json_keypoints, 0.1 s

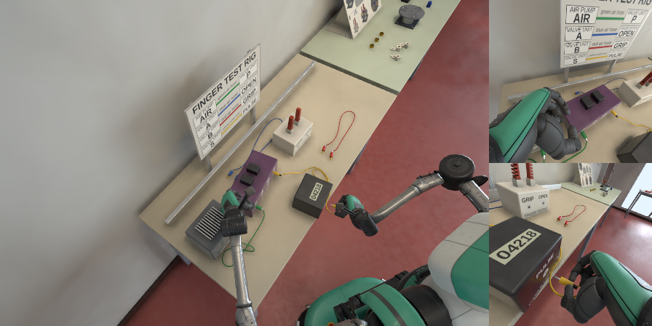R 457 14 38, 30 27 -92, 68 -73 0, 1, tips 19 35 106, 19 56 108, 7 45 63, -10 43 56, -22 42 51. L 552 373 250, 18 -61 -77, -90 -43 13, 12, tips 17 -28 106, 17 -66 108, 7 -44 74, -10 -40 66, -21 -39 60. Base. Camera 129 508 1185, 51 -17 -85, -38 -92 -5
{"right": {"points": [421.2, -17.8, 148.2, 449.8, 21.7, 38.1, 463.7, 6.6, 38.2], "thumb": [19.3, 34.8, 106.2], "index": [19.0, 55.6, 108.3], "middle": [6.7, 45.1, 62.8], "ring": [-9.9, 42.9, 55.7], "little": [-21.7, 42.2, 50.9]}, "left": {"points": [531.2, 445.8, 342.3, 538.2, 365.8, 251.8, 566.5, 379.2, 247.6], "thumb": [17.0, -28.1, 105.9], "index": [17.4, -65.8, 107.7], "middle": [6.6, -43.7, 74.3], "ring": [-9.8, -40.3, 66.1], "little": [-21.5, -39.0, 59.6]}, "base": [0.0, 0.0, 0.000]}

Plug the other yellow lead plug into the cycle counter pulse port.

{"right": {"points": [428.0, -12.9, 145.7, 455.2, 26.0, 35.0, 469.1, 11.3, 35.1], "thumb": [19.5, 43.8, 102.2], "index": [20.5, 46.2, 102.7], "middle": [6.7, 44.3, 63.4], "ring": [-10.1, 42.6, 55.7], "little": [-21.2, 42.1, 51.2]}, "left": {"points": [531.1, 445.6, 342.6, 538.2, 365.6, 252.1, 566.4, 378.9, 247.9], "thumb": [16.8, -27.5, 106.3], "index": [17.2, -66.0, 107.7], "middle": [6.6, -43.8, 73.5], "ring": [-9.9, -40.5, 65.5], "little": [-21.0, -39.1, 58.8]}, "base": [0.0, 0.1, 0.000]}
